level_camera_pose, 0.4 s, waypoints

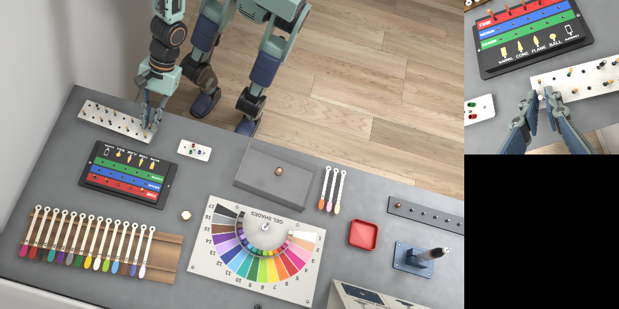R -98 1113 526, -17 87 -46, -94 -1 33, 13. Base. Camera 1161, 11 92 37, 99 -11 0
R475778382483587454406499533013 B500500500

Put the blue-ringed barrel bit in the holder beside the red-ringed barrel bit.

R475778382482587453406499534000
